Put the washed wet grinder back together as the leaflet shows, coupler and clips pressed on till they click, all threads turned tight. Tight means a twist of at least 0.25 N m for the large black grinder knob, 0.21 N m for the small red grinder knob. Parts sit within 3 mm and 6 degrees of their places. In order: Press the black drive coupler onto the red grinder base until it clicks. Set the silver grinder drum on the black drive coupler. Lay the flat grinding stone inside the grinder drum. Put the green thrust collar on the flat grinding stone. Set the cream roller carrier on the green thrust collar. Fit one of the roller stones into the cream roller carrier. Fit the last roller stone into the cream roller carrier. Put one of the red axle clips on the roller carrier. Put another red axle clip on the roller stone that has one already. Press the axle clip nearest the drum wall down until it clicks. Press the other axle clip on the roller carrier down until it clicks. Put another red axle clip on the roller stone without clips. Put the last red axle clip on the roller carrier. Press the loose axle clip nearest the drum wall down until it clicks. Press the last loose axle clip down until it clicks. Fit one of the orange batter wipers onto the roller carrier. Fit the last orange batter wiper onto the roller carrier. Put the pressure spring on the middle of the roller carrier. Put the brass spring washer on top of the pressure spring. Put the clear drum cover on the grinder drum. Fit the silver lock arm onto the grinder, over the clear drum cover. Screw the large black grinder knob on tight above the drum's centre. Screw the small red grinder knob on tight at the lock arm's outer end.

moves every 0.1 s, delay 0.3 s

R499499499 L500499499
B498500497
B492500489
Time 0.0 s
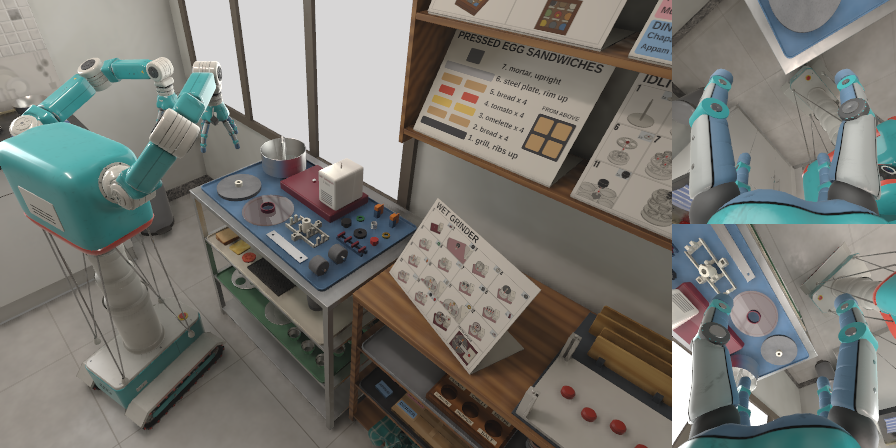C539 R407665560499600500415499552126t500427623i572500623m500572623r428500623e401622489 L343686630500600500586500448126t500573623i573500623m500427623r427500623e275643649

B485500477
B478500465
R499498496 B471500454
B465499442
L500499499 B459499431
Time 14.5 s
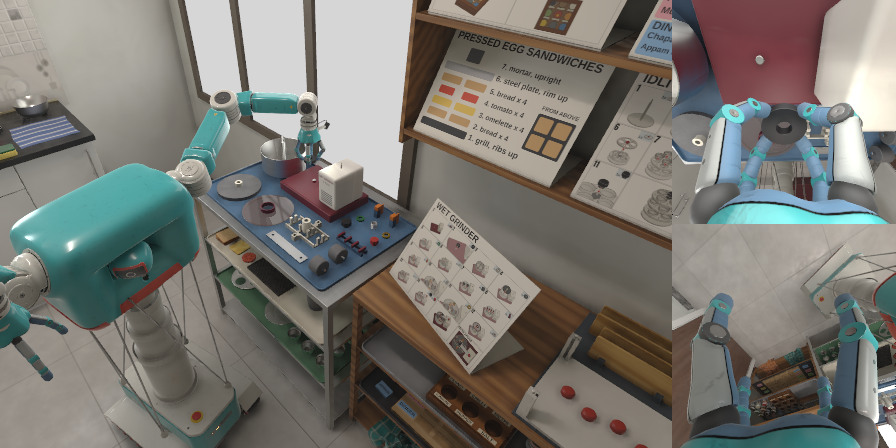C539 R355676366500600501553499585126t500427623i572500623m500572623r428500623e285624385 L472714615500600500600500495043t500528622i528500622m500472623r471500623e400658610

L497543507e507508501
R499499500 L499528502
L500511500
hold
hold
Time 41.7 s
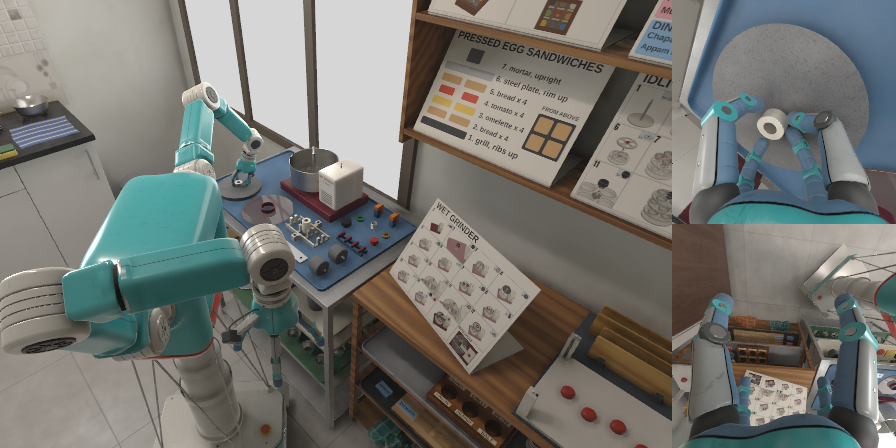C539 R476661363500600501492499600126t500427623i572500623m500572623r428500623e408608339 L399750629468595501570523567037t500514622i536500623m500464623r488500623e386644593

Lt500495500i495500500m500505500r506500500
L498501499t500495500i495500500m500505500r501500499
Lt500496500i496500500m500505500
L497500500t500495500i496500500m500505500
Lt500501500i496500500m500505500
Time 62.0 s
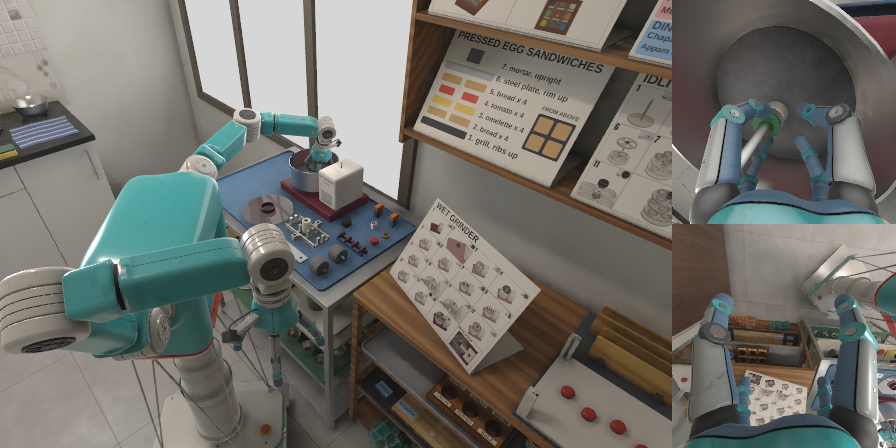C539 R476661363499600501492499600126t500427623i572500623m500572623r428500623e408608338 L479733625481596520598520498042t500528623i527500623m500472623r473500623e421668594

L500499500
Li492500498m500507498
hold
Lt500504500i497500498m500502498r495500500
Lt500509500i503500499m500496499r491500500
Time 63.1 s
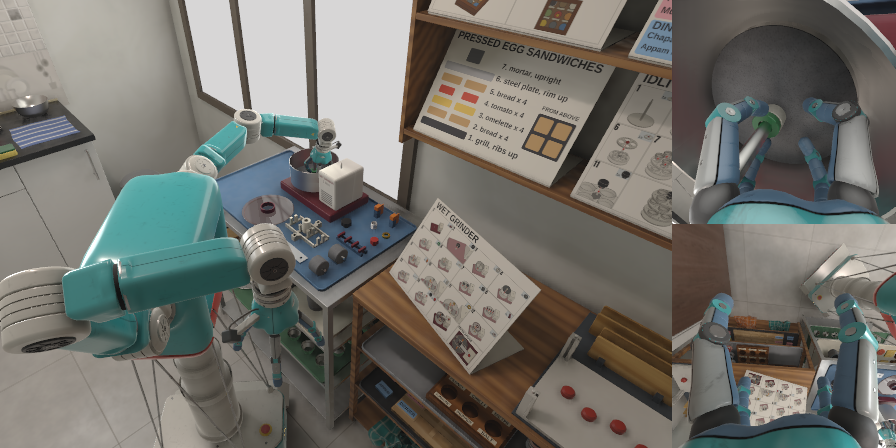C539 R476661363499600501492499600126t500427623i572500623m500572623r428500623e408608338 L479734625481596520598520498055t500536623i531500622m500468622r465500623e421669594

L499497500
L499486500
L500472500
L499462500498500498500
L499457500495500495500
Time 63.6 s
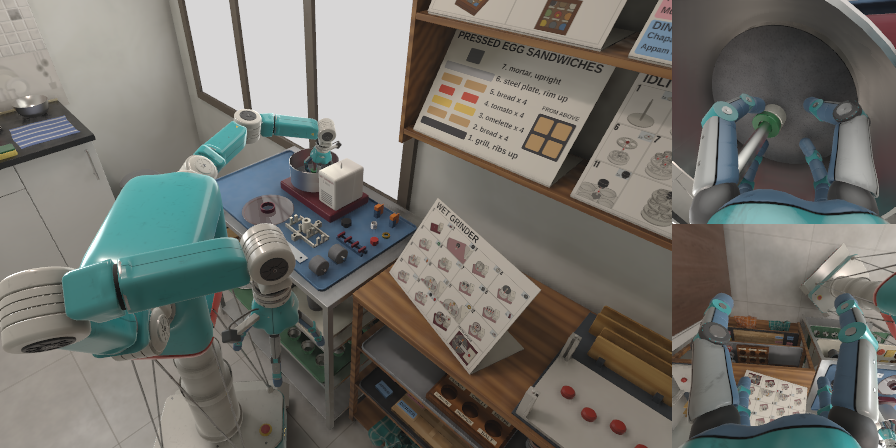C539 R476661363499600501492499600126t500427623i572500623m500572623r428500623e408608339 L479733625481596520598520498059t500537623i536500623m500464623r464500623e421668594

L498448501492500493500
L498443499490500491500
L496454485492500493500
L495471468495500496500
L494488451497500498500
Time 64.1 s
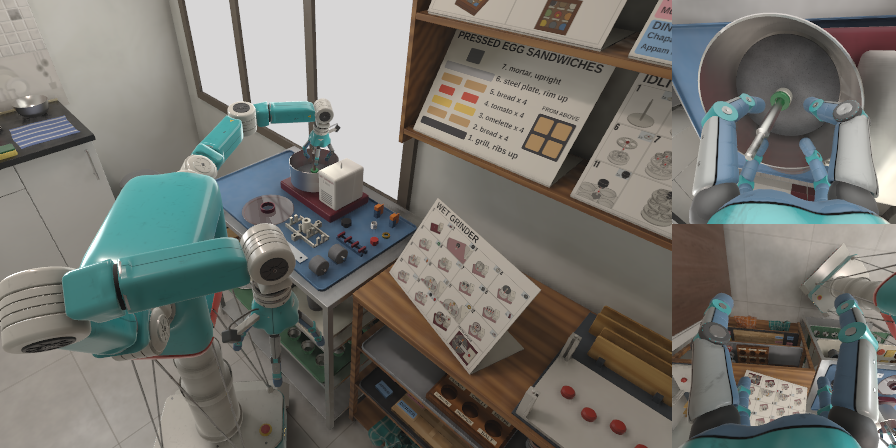C539 R476661364499600501492499600126t500427623i572500623m500572623r428500623e408608339 L479714625487598514599513497059t500537623i536500623m500464623r464500623e418661595

L492499440498499499500
L491506436498499499500
L492509435
L492512436498500499500
L492514436498500499500
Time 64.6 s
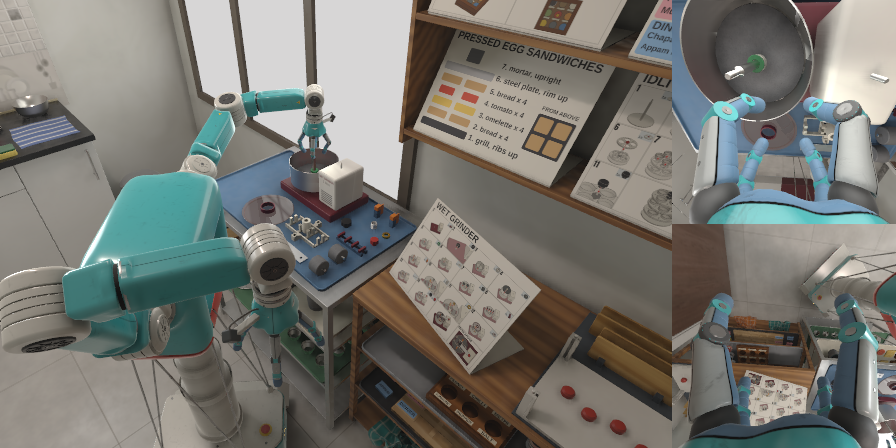C539 R476661363499600501492499600126t500427623i572500623m500572623r428500623e408608339 L477701602495600505600505497059t500537623i536500623m500464623r464500623e406653596

L492520439498499499500e508502499
L493528444498499499500
L495541457498500499500
L497552472498500499500
L498550486498500499500
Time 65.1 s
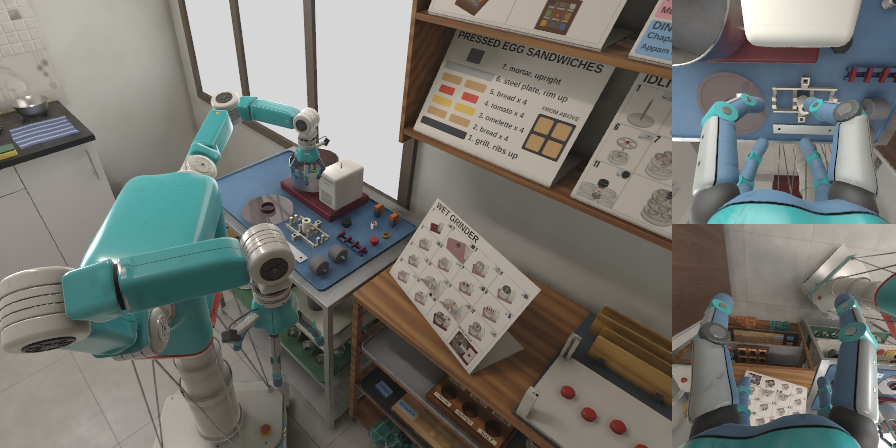C539 R476661363499600501492499600126t500427623i572500623m500572623r428500623e408608339 L473710568498600503600502497059t500537623i536500623m500464623r464500623e409654595

L499540494
L499522498499500499500
hold
hold
hold
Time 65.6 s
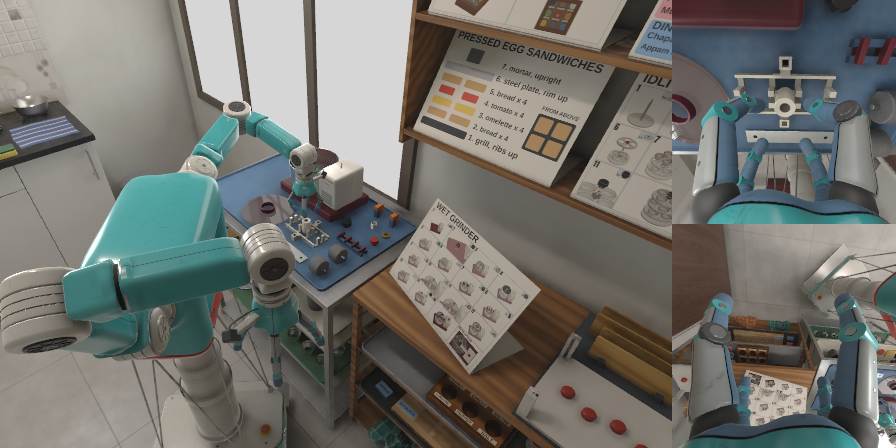C539 R476661363500600501492499600126t500427623i572500623m500572623r428500623e408608339 L472734557499600500600501497059t500537623i536500623m500464623r464500623e414663596

L500507501t500496500i496500500m500504500r504500500
L499516501500501500500t500495500m500505500r505500500
L499520500i496500500r505500500
L500518500t500496499i494500499m500506499r506500499
L500514500t500487496i482500494m500518494r518500494
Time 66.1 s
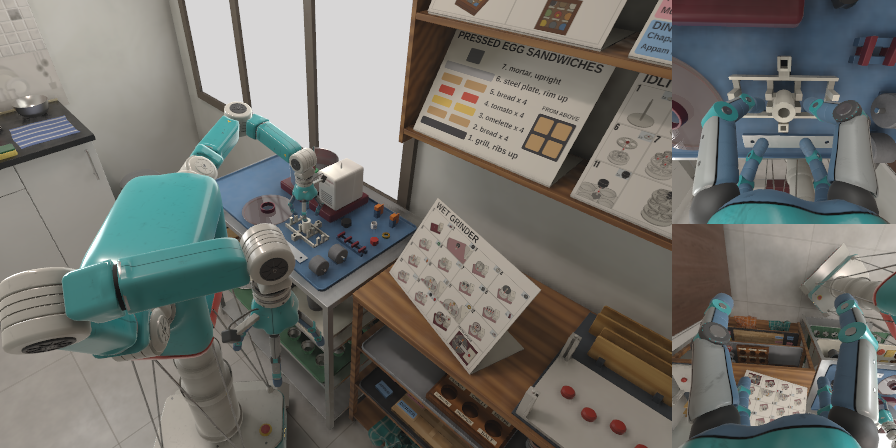C539 R476661363500600501492499600126t500427623i572500623m500572623r428500623e408608339 L472737557500600500600500497056t500535623i534500623m500465623r465500623e414664596

L499509500t500497499i495500499m500505499r506500499
L499504500t500503502i504500502m500496502r496500502
Li509500503m500490503r490500503
Lm500494502r493500502
Lt500501500r497500500
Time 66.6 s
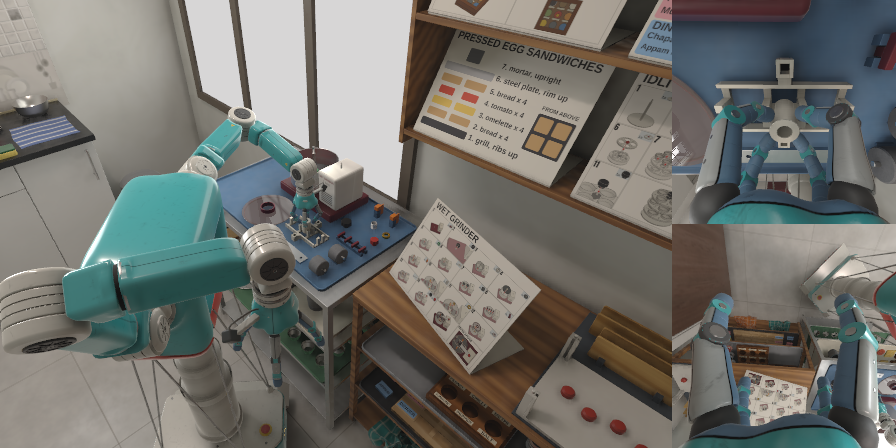C539 R476661363499600501492499600126t500427623i572500623m500572623r428500623e408608339 L472745557499600500600501496033t500524621i522500620m500478620r478500620e416668596

Lt500495500i496500501m500505500r505500500
Lt500494500
Lt500494500i495500500m500506500r505500500
Lt500494500i494500500m500506500r506500500
Lt500494500i494500500m500505500r506500500
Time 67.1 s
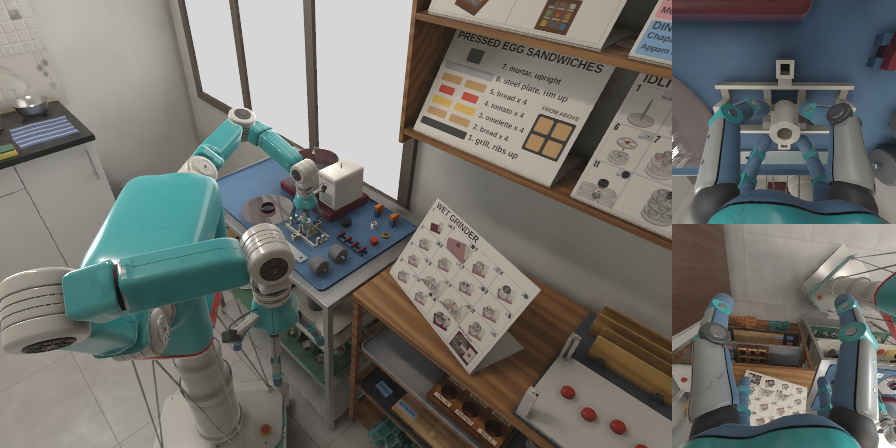C539 R476661363499600501492499600126t500427623i572500623m500572623r428500623e408608339 L472745557500600500600500496040t500527624i528500624m500473623r472500623e416668596

Lt500494500i494500500m500506500r506500500
Lt500499500i494500500m500506500r501500500
Lt500500499i494500499m500501499
Lt500492497i491500496m500510496r511500496
Lt500480490i477500486m500525486r527500486
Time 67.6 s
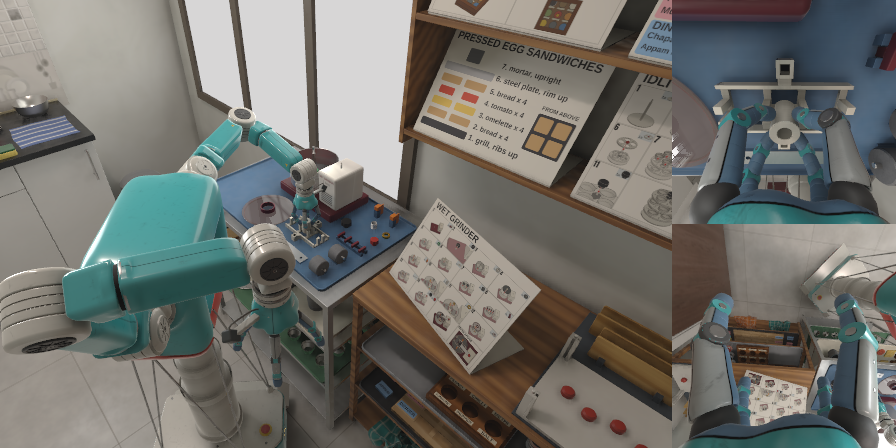C539 R476661363499600501492499600126t500427623i572500623m500572623r428500623e408608339 L472745557500600500600500496029t500522624i520500624m500479624r477500624e416668596

L500497499t500475486i470500480m500532480r534500479
L499486500
L499472501t500478488i472500482
L500456503t500480488m500532479r534500478
L500443506501500499500t500478487i472500481m499534477r535500476
L501438510t500476484i468500477m499537473r538500472
L501438515t500474482i466500473m499539469r541500468
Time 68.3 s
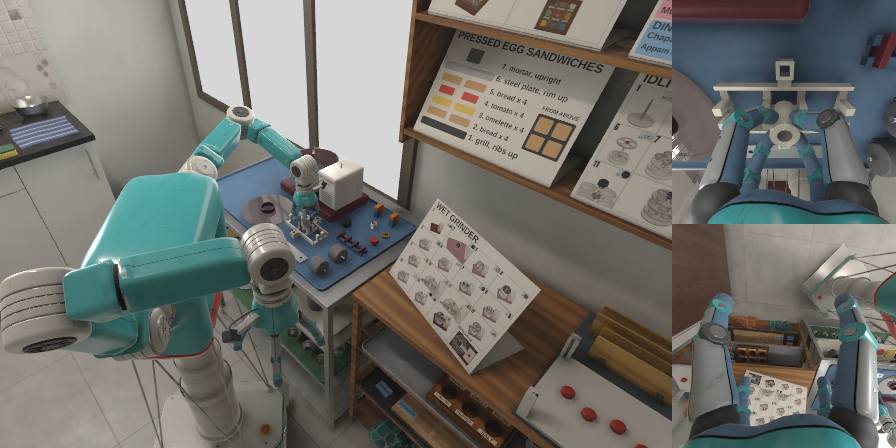C539 R476661364499600501492499600126t500427623i572500623m500572623r428500623e408608339 L472740557500600500600500496024t500517623i517500622m500480623r478500624e415665596

L501441523t500473481i464500471m499541467r542500466
L502445531i465500472m499541467
L502455542m499541467
L503464551500501500500t500474482m499541467
L503474557i465499472m499541467
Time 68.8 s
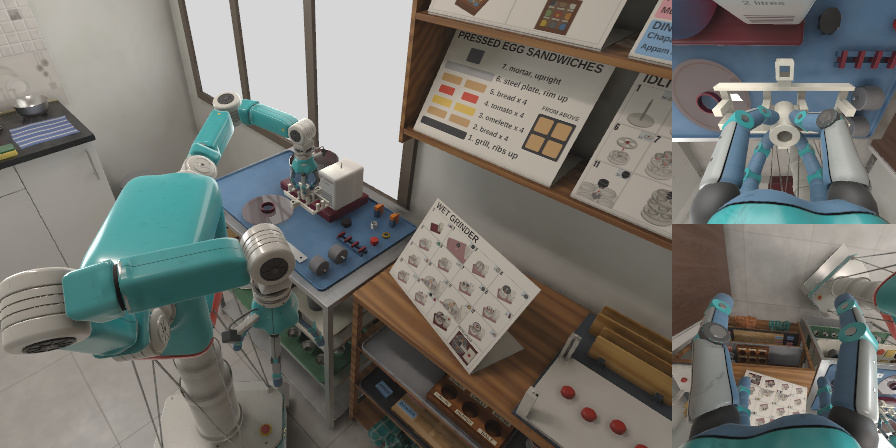C539 R476661363499600501492499600126t500427623i572500623m500572623r428500623e408608339 L473709565501600501600499496023t500516622i516500622m500480623r478500623e407653595

L503481560i465499473m498541467r542499466
L503487562i465499473m498541467r542499466
L503491562i466499473m498541467r542499466
L503494563i466499473m498541467r542499466e516505500
L504497560i466499473m498541467r542499466e520504498
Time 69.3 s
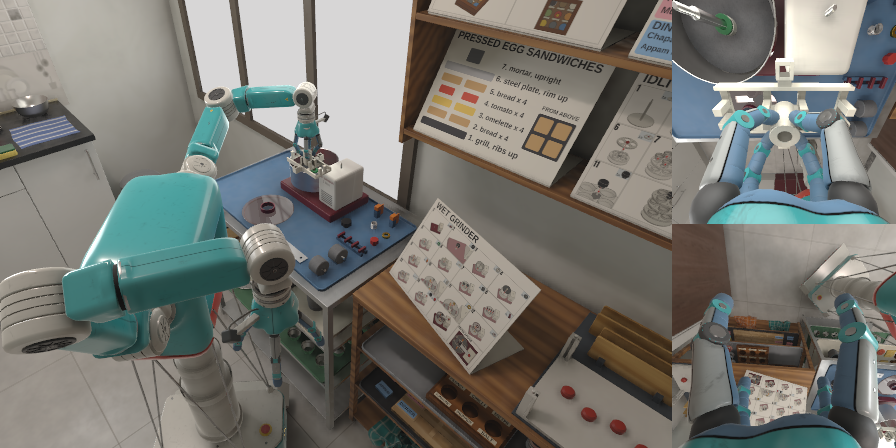C539 R476661363500600501492499600126t500427623i572500623m500572623r428500623e408608339 L474690595500600500600500496023t500516622i516500622m500480623r478500623e403650595

L503503549i466499473m498541467r542499466e520506498
L502508535i466499473m498541466r542499465
L501507519t499474483i466499473m498541466r542499465
Lt499474483i466498473m497541466r542499465
Li466498473m497541466r542499465
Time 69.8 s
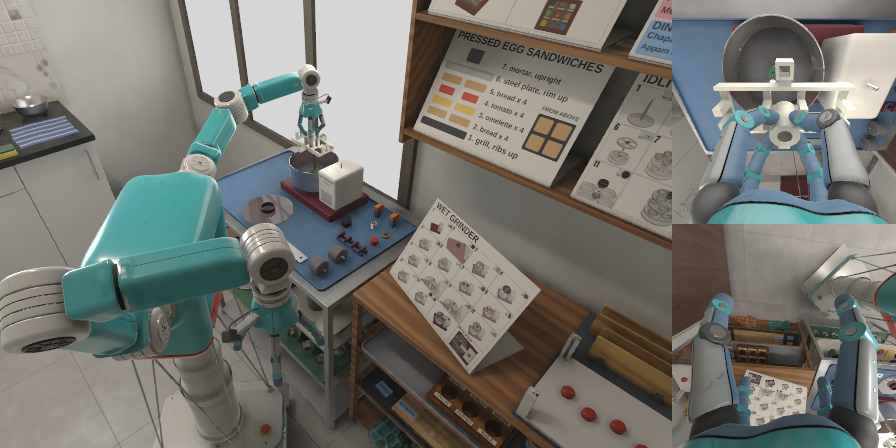C539 R476661363500600501492499600126t500427623i572500623m500572623r428500623e408608338 L475690625500600500600500496023t500516622i516500622m500480623r478500623e413653594

Lt499474483i466498473m497541466r542498465
L500499501t499474483i466498474m497541467r542498465
L501500502498500501500t499474483i466498474m497541466r543498465
L502502503497500502500t499474483i466498474m497541466r543498464
L501511502497500502500t499474483i466498474m497541466r543498464
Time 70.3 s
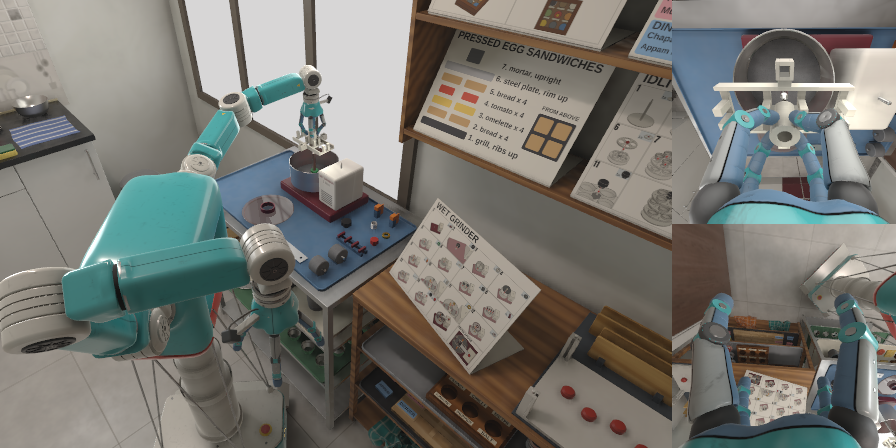C539 R476661363500600501492499600126t500427623i572500623m500572623r428500623e408608339 L476691628500600500600500495023t500516622i516500622m500480623r478500623e414654594

L500520501t499474483i466498474m497541466r542498464
L499520500t499475483i466498474m497541466r542498464
L499514500t499475483i466498474m497541466r542498464
L499509500t499475483i467498474m497541466r542498465
L500507500t499475484i467498475m497541466r542498466
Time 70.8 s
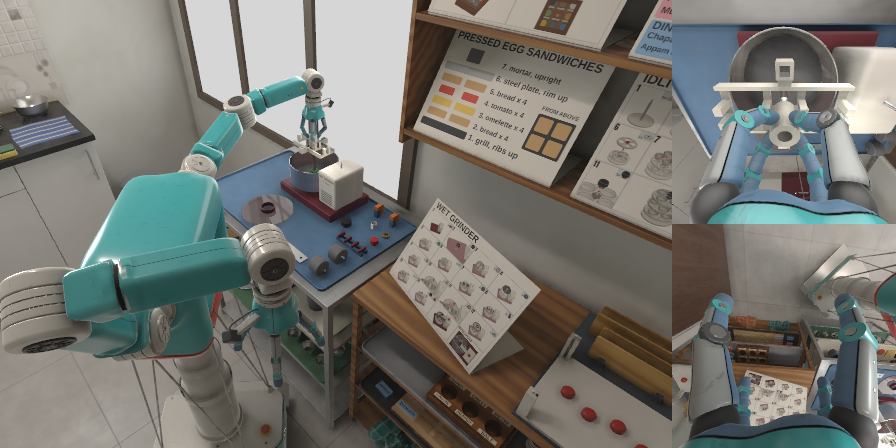C539 R476661364499600501492499600126t500427623i572500623m500572623r428500623e408608339 L476698629497600497600502495023t500516622i516500622m500480623r478500623e416657594

L499504500t499475484i467498475m497541466r542498465
Lt499475484i467498475m497541466r542498465
Lt499475484i467497475m497541466r542498465
Lt499475484i467497475m496541466r542498465
L500500500t499475484i467497476m496541466r542498465
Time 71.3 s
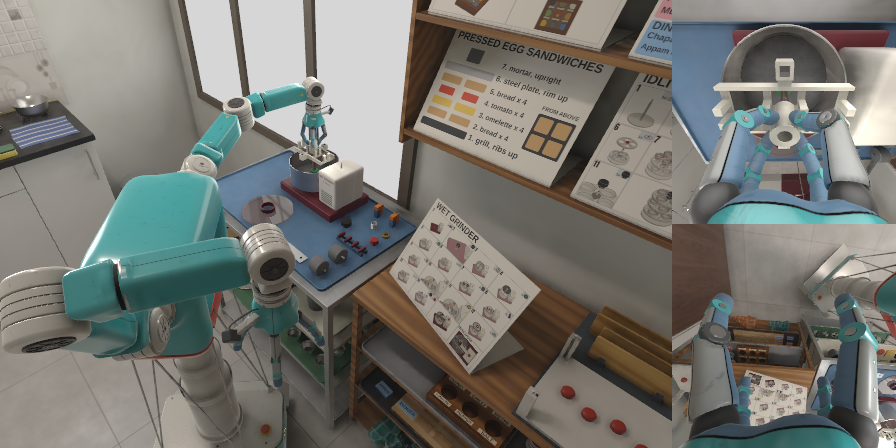C539 R476661364499600501492499600126t500427623i572500623m500572623r428500623e408608339 L476703629498600497600502495023t500516622i516500622m500480623r478500623e415658595

L500509500t499475484i467497476m496541466r542498465
L500520499t499475485i467497476m496541466r542498465
L499527500t499475485i467497476m496541466r542498465
L499529500t499475484i467497476m496541465r542498465
L499528500t499475484i467497476m496541465r542498465
L499526500t499475484i468497476m496541465r542498464
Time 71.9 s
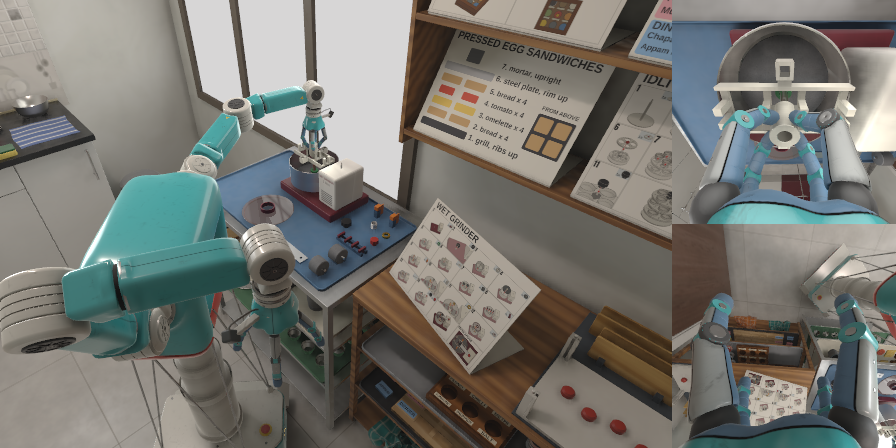C539 R476661363499600501492499600126t500427623i572500623m500572623r428500623e408608339 L476708629498600497600502495023t500517622i516500622m500480623r478500623e415659595

L499519500t499475484i468497476m496541465r542497465
L500511500t499475484i468497476m496541465r542497465
L500504500t499475484i468497477m496541466r542497465
Lt499475484i468497477m496541466r542497465
L499501500t499475484i468497477m496541465r542497465
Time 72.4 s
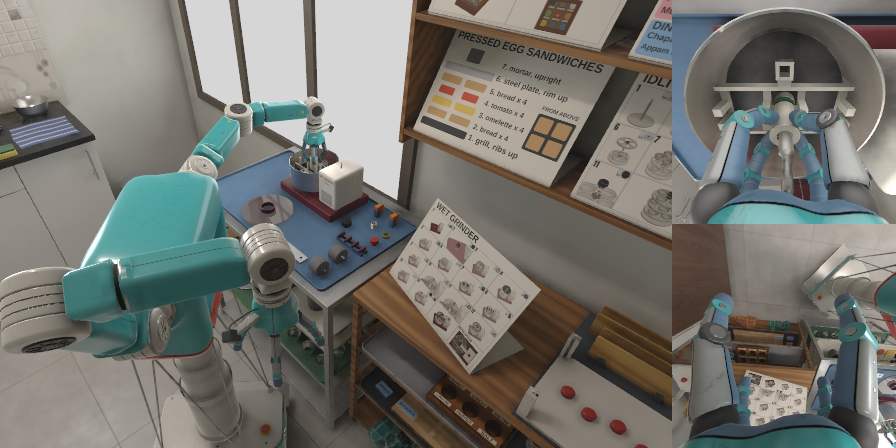C539 R476661364499600501492499600126t500427623i572500623m500572623r428500623e408608339 L476723629498600497600502495023t500517622i516500622m500480623r478500623e415664596

Lt499476484i468497477m496541465r542497465
Lt499481489i475498484m496534476r535498476
Lt500493497i490499496m498513494r514499494
Lt500501500i501500500m500499500r499500500
Lt500502500i502500500m500498500r498500500
Lt500503500i502500500m500498500r498500500
Lt500503500i503500500m500497500r497500500
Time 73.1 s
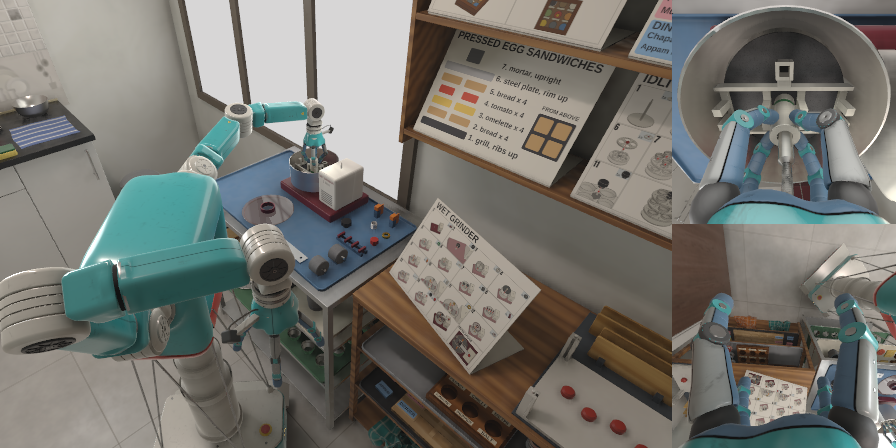C539 R476661363499600501492499600126t500427623i572500623m500572623r428500623e408608339 L476723629498600497600502495026t500518623i518500623m500479623r477500624e414664596

Lt500513500i514500500m500489500r489500499
Lt500516500i517500500m500486500r486500499
Lm500489500r491500500
Lr496500500
hold
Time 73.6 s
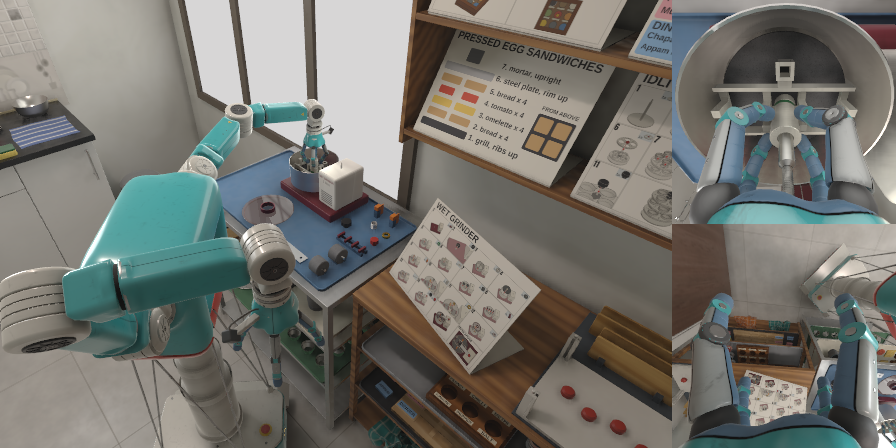C539 R476661363499600501492499600126t500427623i572500623m500572623r428500623e408608339 L476724629498600497600502495048t500531623i529500623m500469623r467500623e414664596

Li501500501
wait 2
L500497500
L500488500
L499476500
L499466499
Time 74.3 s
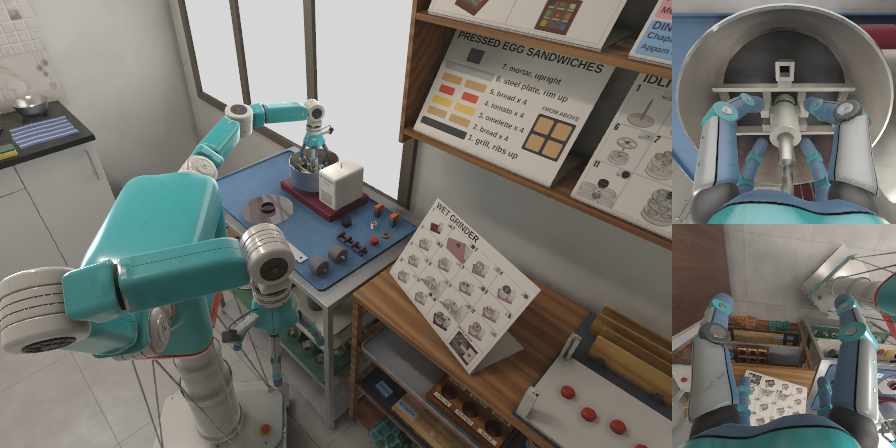C539 R476661363499600501492499600126t500427623i572500623m500572623r428500623e408608339 L476724629498600497600502495060t500537623i536500623m500463623r463500623e414664596

L500459496
L501450489499499499500
L503447480499499498500
L506457464499499498500
L509472451
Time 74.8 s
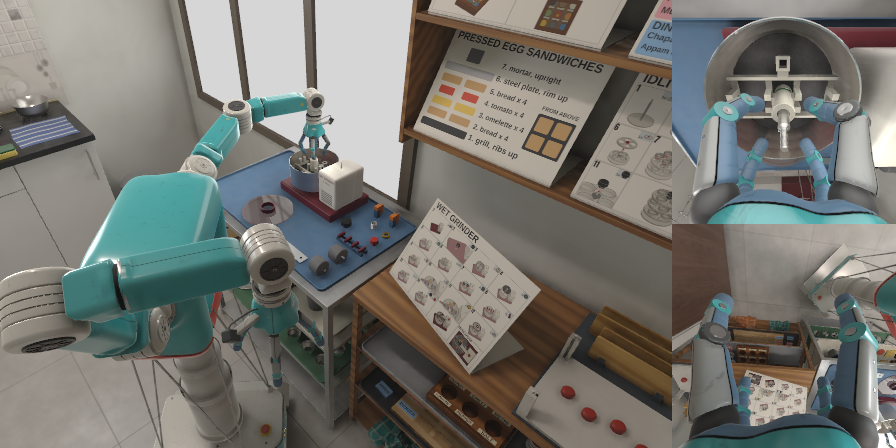C539 R476661363500600501492499600126t500427623i572500623m500572623r428500623e408608339 L476711629498600497600502495060t500537623i536500624m500463623r463500623e414660595

L512491443499499499500
L512506441499499498500
L512516441
L512519442499500499500
L512521442498499499500
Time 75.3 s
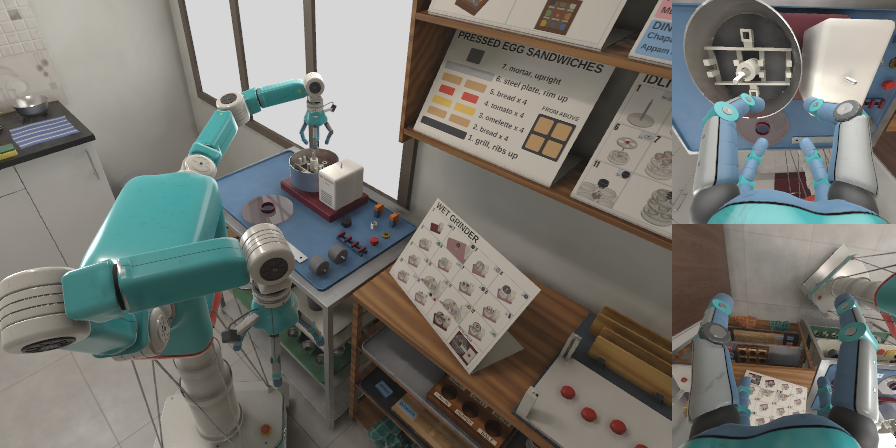C539 R476661363499600501492499600126t500427623i572500623m500572623r428500623e408608339 L482693605502600496600498498060t500537623i536500624m500463623r463500623e411654595

L512522443
L511523444499499499500e521509496
L512524444499500498500
L512525444499500498500
L512526445
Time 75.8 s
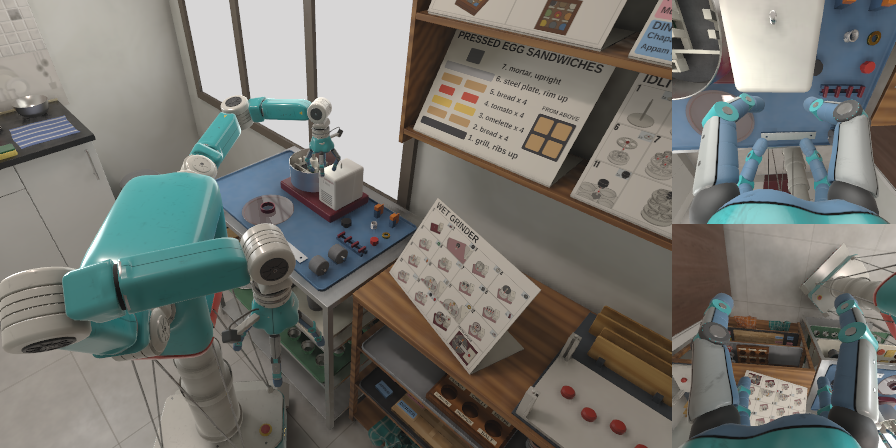C539 R476661363499600501492499600126t500427623i572500623m500572623r428500623e408608339 L488704576504600494600496499060t500537623i536500624m500463623r463500623e416657595

L512527446499499499500
L512528447499499498500
L511529447
L511529449
L509526458499499499500
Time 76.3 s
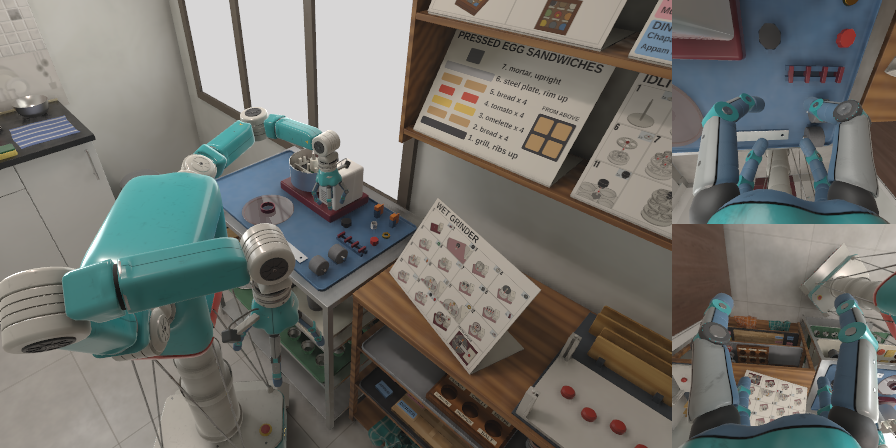C539 R476661363500600501492499600126t500427623i572500623m500572623r428500623e408608339 L495718547506600493600494499060t500537623i536500624m500463623r463500623e432666590

L507521469499499498500
L503512484
hold
hold
L499498500
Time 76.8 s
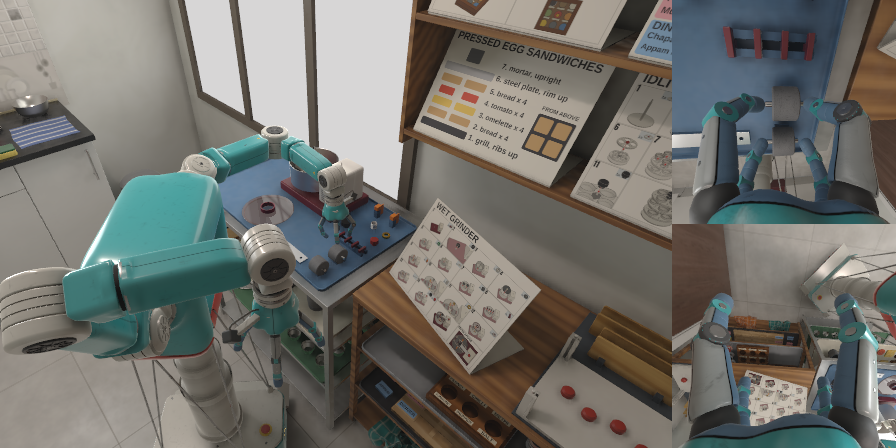C539 R476661363499600501492499600126t500427623i572500623m500572623r428500623e408608339 L501733522508599492600492501060t500537623i536500624m500463623r463500623e447677579

L499500500t500504500i505500500m500496500r496500500
L499508500500503500500t500507500i507500500m500493500r493500500
L499517500500505501500
L499522500
L499522500
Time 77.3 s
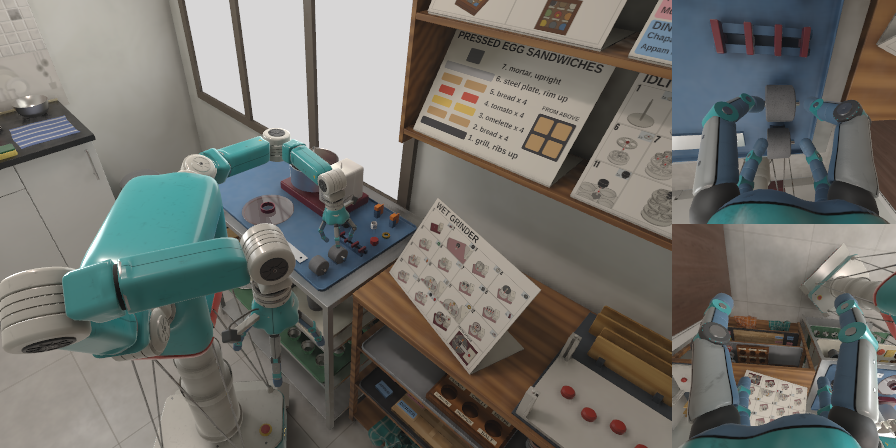C539 R476661363499600501492499600126t500427623i572500623m500572623r428500623e408608339 L501735521509599492600491500064t500539623i538500624m500462623r462500623e448679579

L499517500
L499510500
L499504500
hold
L500499500
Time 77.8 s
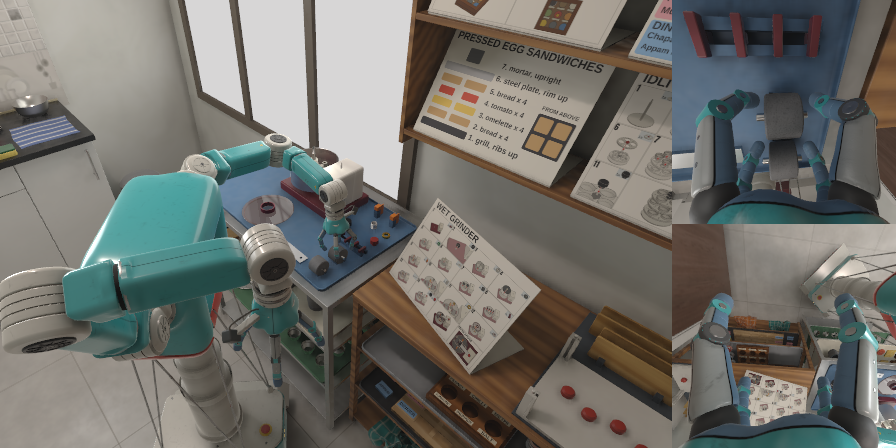C539 R476661363499600501492499600126t500427623i572500623m500572623r428500623e408608339 L501745521507599492600492496074t500544623i543500624m500457623r457500623e448684578

hold
Lt500496500i496500500m500504500r504500500
Lt500495500i495500500m500505500r505500500
Lt500495500i495500500m500505500r505500500
Lt500495500i495500500m500505500r505500500
Lt500495500i494500500m500505500r505500500
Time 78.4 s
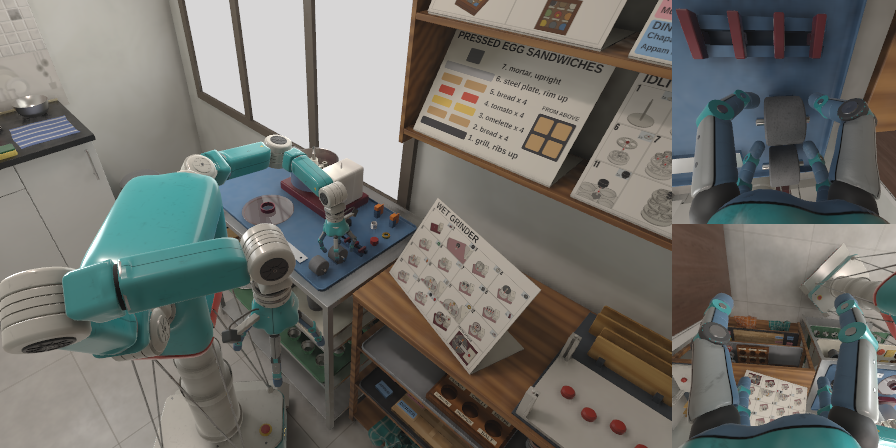C539 R476661363499600501492499600126t500427623i572500623m500572623r428500623e408608339 L501746521508599492600492496070t500542623i542500624m500458623r458500623e448684578

Lt500495500i494500500m500505500r505500500
Lt500495500i494500500m500506500r505500500
Lt500499500i498500499m500502499r501500499
Lt500491498i485500496m500514496r514500496
Lt500483494i473500489m500526490r526500490
L499497500t500477490i466500484m500533485r534500485
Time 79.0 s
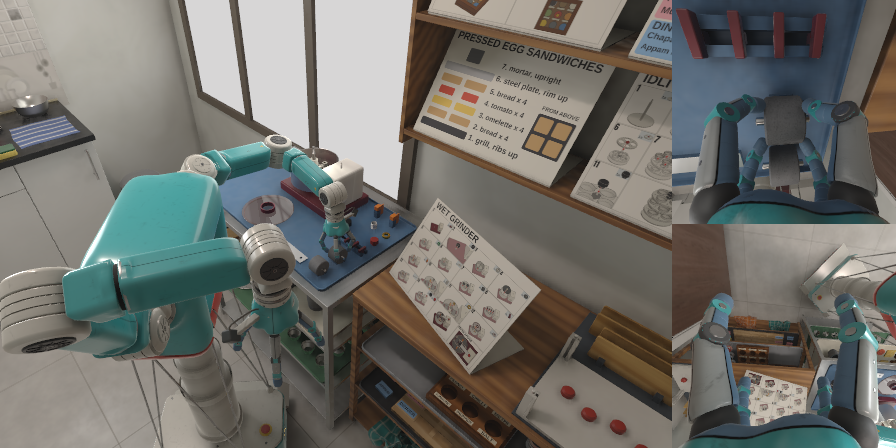C539 R476661363499600501492499600126t500427623i572500623m500572623r428500623e408608339 L501746521508599492600492496056t500534623i535500624m500464624r464500623e448684578

L499487500
L498474502t500478491i469500485r532500486
L494458509
L488448519e485467516
L483449529500501500500t500489496i484500493m500518492r519500491
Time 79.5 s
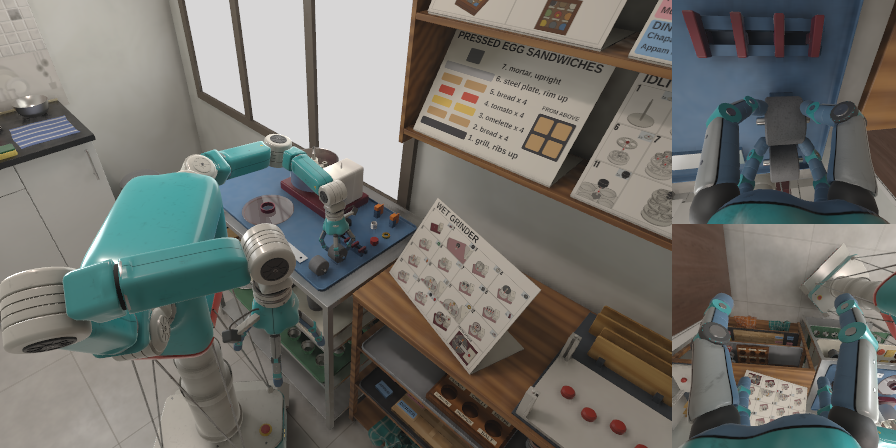C539 R476661364499600501492499600126t500427623i572500623m500572623r428500623e408608339 L501742522508599492600492496052t500532622i531500623m500466623r466500623e448682578

L479454536t500493499i492500499m500509498r509500498
L480465533t500511509i513500512m500488511r488500511
L489483517t500510508i511500510m500489509r490500509
L497496504t500506506i508500507m500493507r493500507
Lt500499502i500500503m500499503r500500503
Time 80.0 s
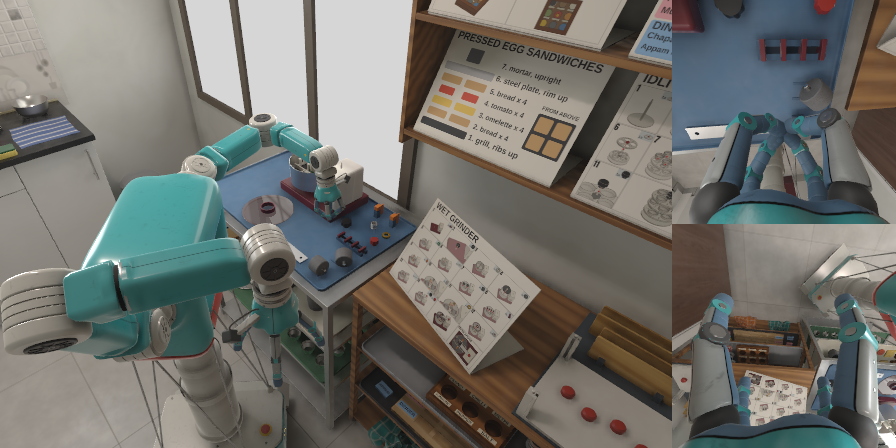C539 R476661364499600501492499600126t500427623i572500623m500572623r428500623e408609339 L492717536508599492600491496007t500511617i506500616m500491616r492500616e434666589

L500499500t500496501i497500501m500503501r503500501
Lt500495500i495500500m500505500r505500500
Lt500495500i494500500m500505500r506500500
Lt500494500i494500500m500505500r506500500
Lt500495500i494500500m500505500r506500500
